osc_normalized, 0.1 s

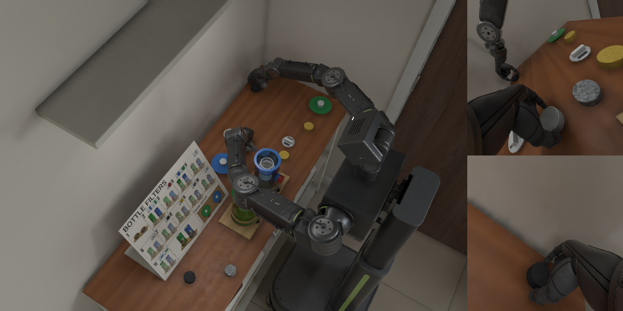R 678 -440 23, 0 0 -100, 99 -13 0, 34, tips 12 7 104, 13 71 106, 5 37 62, -8 34 55, -18 33 50. L 545 -148 23, 0 0 -100, -13 99 0, 31, tips 13 -9 105, 13 -70 106, 5 -36 62, -8 -34 55, -17 -33 50. Base. Camera 21 826 1704, 28 -45 -85, -85 -53 0

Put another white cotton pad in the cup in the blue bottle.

[0.000, 0.000, 0.000, 0.000, 0.000, 0.000, 0.15, 0.000, 0.000, 0.000, 0.000, 0.000, 0.000, 0.000, 0.000, 0.000, 0.000, 0.000, 0.000, 0.000, 0.000, 0.000, -0.002, -0.001, -0.002, 0.000, 0.000, 0.000, 0.15, 0.000, 0.000, 0.000, 0.000, 0.000, 0.000, 0.000, 0.000, 0.000, 0.000, 0.000, 0.000, 0.000, 0.000, 0.000, 0.000, 0.000, 0.000]
